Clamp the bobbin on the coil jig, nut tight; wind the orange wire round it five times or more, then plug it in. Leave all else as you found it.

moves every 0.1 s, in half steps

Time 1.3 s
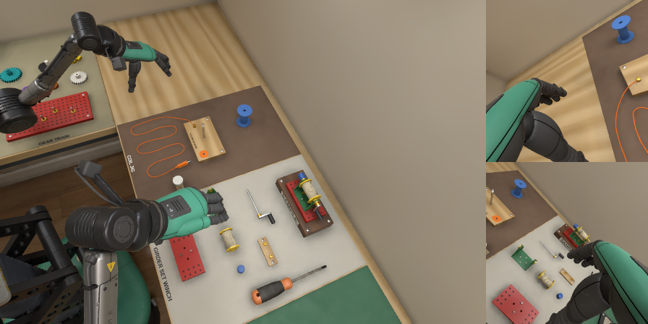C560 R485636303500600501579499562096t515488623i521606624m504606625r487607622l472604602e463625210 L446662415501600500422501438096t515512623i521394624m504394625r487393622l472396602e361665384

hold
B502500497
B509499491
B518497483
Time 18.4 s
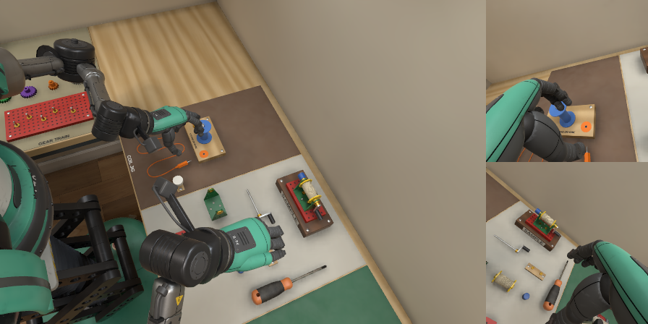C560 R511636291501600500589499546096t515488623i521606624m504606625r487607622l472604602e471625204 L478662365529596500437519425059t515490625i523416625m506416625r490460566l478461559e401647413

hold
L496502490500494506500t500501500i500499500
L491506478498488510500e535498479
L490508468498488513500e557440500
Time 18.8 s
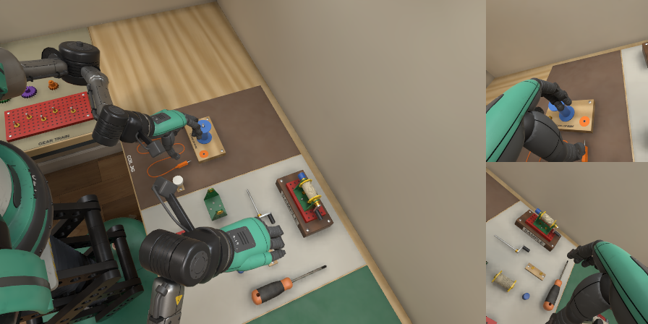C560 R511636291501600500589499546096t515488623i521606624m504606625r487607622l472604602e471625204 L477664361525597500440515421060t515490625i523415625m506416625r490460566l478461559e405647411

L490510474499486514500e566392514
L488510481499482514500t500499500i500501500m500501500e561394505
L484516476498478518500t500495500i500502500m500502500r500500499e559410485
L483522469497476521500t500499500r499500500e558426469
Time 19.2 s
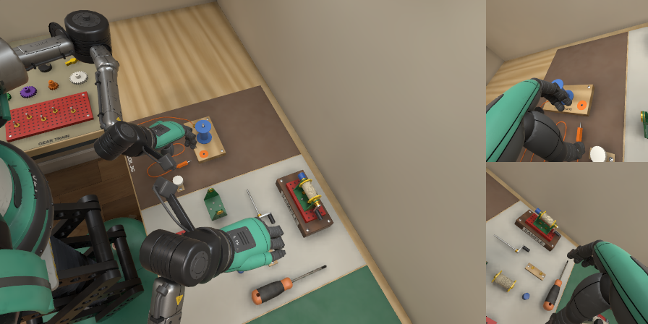C560 R511636291501600500589499546096t515488623i521606624m504606625r487607622l472604602e471626204 L474667356513599501451508413056t515488625i523417625m506417625r490460566l478461559e419626411

L486524469498480518500t500498500r499500500e547454463
L489528472499484514500t500493499i500504500m500504499r500500499l500500499e534482469
L490530480499488511500t500497500i500504500m500503500r501500500l501500500e526490475
L494528484498492510500t500496500m500503500e520488480
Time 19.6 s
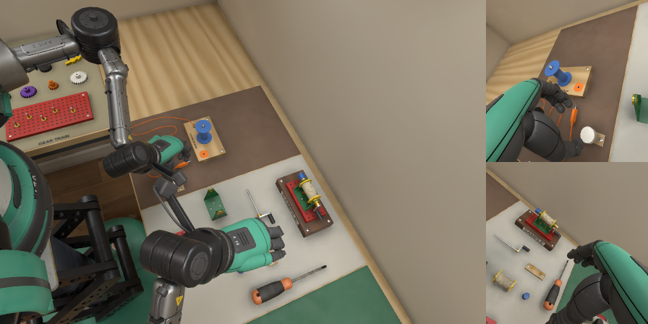C560 R511636291501600500589499546096t515488623i521606624m504606625r487607622l472604602e471626204 L471674350503600501461502408049t515484624i523420625m506421625r490460566l479461559e427619405

L496522487498494507500t499500500e515490484
L495516488498494504500t500497500i500502500e512494487
L497510494500496503500t500491499i500505499m500504499r500500498l500500499e506496492
Lt500499500i500501500m500501500r499500500l500500501
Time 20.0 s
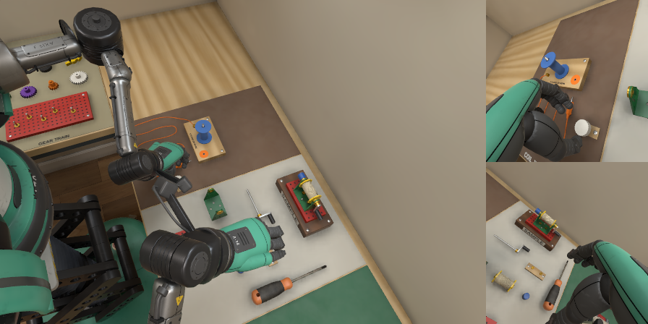C560 R511636291501600500589499546096t515488623i521606624m504606625r487607622l472604602e471625204 L471677348500600501464501407040t515479624i523424625m506424625r491460565l479461559e430618402

Lt500503500l500500501
Lr500500501
L500502500t500501500i500502500m500501500
L500518497t500494500m500502500l500500499e504496496
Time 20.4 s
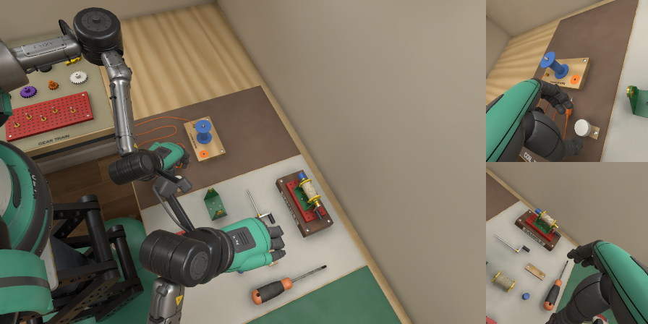C560 R511636291501600500589499546096t515488623i521606624m504606625r487607622l472604602e471625204 L471678348500600500464500407044t515482624i523424625m506423625r490460566l479461560e430618402

L500538494500502500500t500499500i500501500m500501500l500500499e509490492
L500540494t500497500i500501500m500501500e511486488
L500532497t500491498i500506499m500505499r500500498l500500499e509482489
L500518500t500499500i500501500m500501500r499500500l500500501e504486496
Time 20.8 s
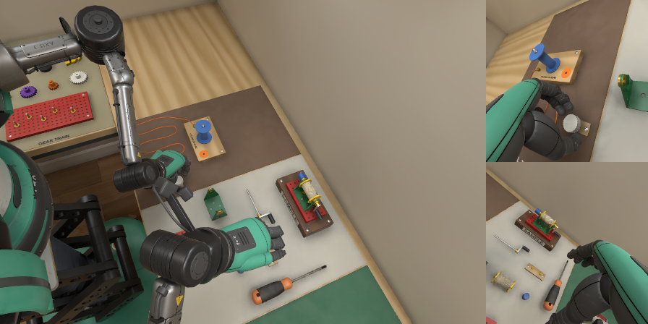C560 R511636291501600500589499546096t515488623i521606624m504606625r487607622l472604602e471625204 L471685347500600501463501407033t515475623i523428625m506427625r490460565l479461559e432615399

Lt500503500r500500501e501496499
Lt500506501r500500501
Lt500500501i500502500m500502500
Lt500496500i500505500m500504500
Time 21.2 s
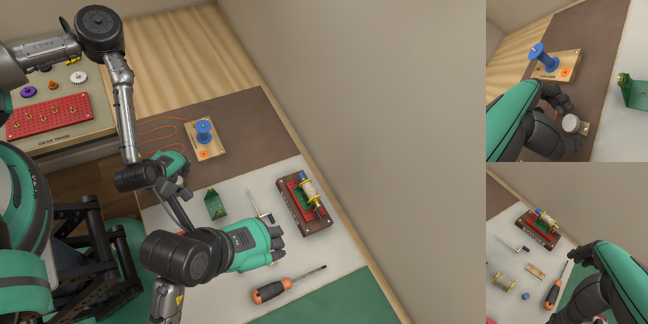C560 R511636291501600500589499546096t515488623i521606624m504606625r487607622l472604602e471625204 L471686347500600500463500407037t515479624i523427625m506427625r490460566l478461560e432614399

Lt500495500m500504500
Lt500495500i500504500m500504500
Li500505500m500504500
Lt500496500m500504500
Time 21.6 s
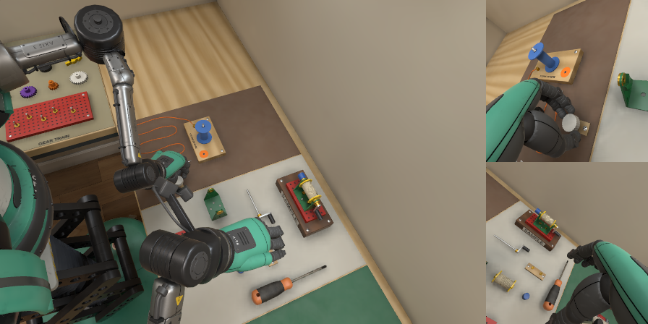C560 R511636291501600500589499546096t515488623i521606624m504606625r487607622l472604602e471625204 L471686347500600500463500407025t515473624i523433625m506432625r490460566l478461560e432614399

Lt500496500i500505500m500504500
Lt500496500i500505500m500504500
Lt499500500i500501500m501500500
Lt500492498i500503499m500503499r500500499l501500499
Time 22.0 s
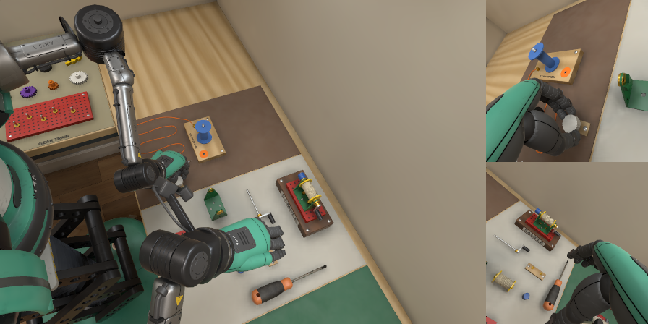C560 R511636291501600500589499546096t515488623i521606624m504606625r487607622l472604602e471625204 L471686347500600500463500407023t515473625i524436626m506434625r490460566l478461560e432614399

Lt501484495i499506498m500506497r500500497l501500497
Lt503478493i499510497m499510496
Lr500500497l501500497
L500490500i498511496m500511496r500500497e501488499
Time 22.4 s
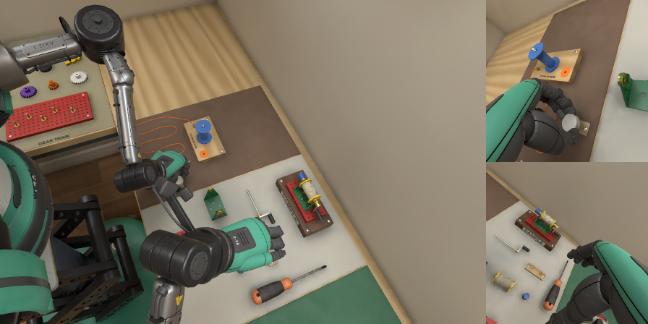C560 R511636291501600500589499546096t515488623i521606624m504606625r487607622l472604602e471625204 L471686347500600500463500407019t515469624i524436625m506435625r490460563l479461556e432614399

L500478500r500500497l500500498e501476499
L500456500499492499500r500500497l500500498e503450495
L499434501499484501500e503428489
L503422506500476500500r500499497l500499498e499420487
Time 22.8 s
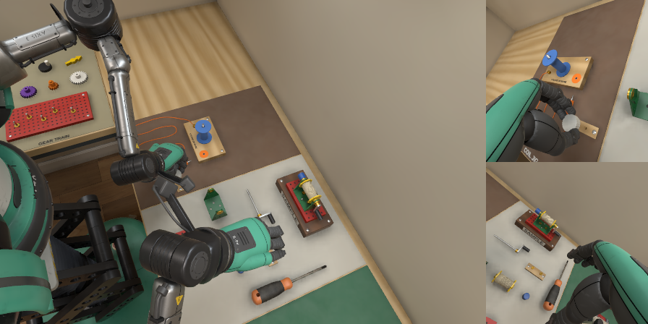C560 R511636291501600500589499546096t515488623i521606624m504606625r487607622l472604602e471625204 L471675348500600500470500405019t516470624i524437625m506435625r490460559l479461554e433604398

L508424515500468500500e494420487
L514440531500464500500e489428488
L519462545500464500500i498510497r499499498l500499498e483440493
L524478554500464500500e485450495
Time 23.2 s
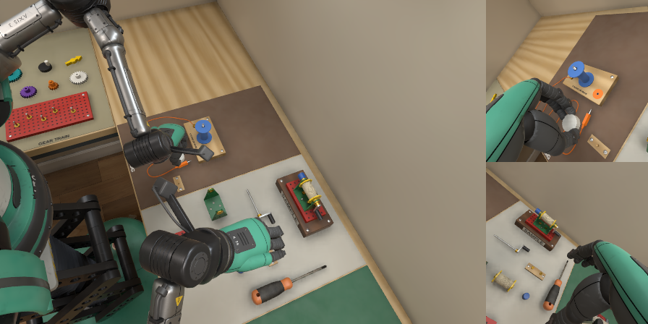C560 R511636291501600500589499546096t515488623i521606624m504606625r487607622l472604602e471625204 L474664355501600500496500400019t516470624i524436625m506435625r490459557l478459552e430589396

L525488558500464500500e489468497
L526490560501464501500r500498499l500499499e491488505
L526492560501466501500
L526494560500466500500
